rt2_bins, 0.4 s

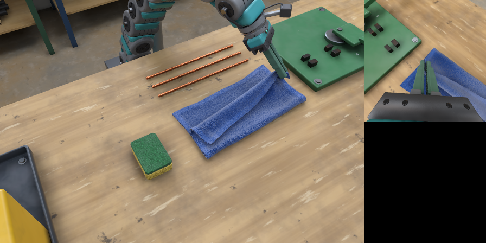R 612 225 958, 49 40 -78, 63 -78 -1, 4. Camera 1016 -287 1514, -55 29 -78, 48 88 -2

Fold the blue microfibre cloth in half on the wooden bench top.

0 107 128 122 119 139 132 255
